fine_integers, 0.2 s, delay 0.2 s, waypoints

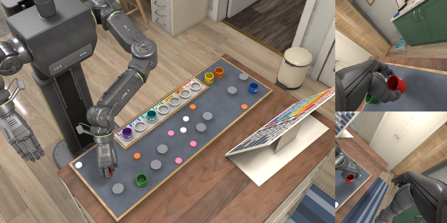R 472 -319 310, 0 0 -100, 100 0 0, 81, tips 13 -10 103, 18 89 104, 3 90 105, -11 90 102, -24 88 86. L 553 -165 76, 0 0 -100, -83 56 0, 32, tips 13 -17 104, 20 -61 106, 5 -61 105, -8 -33 53, -18 -33 48. Camera 1142 -370 1106, -48 40 -78, 67 74 -3
47214,-31887,31023,-22181,-22195,-5,8060,1253,-1035,10329,1775,8899,10427,330,8962,10528,-1055,8990,10218,-2367,8784,8576,55321,-16492,7621,-14652,27770,-25,3188,1307,-1654,10428,2043,-6112,10562,540,-6091,10497,-846,-3346,5325,-1754,-3303,4778

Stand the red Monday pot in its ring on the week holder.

47215,-31853,31025,-22197,-22195,1,8060,1252,-1034,10329,1776,8898,10428,330,8961,10529,-1056,8989,10218,-2368,8783,8577,53365,-4879,9451,-14646,27789,13,1730,1405,-3351,10029,1942,-5259,10362,446,-5275,10199,-839,-3335,5011,-1756,-3304,4574
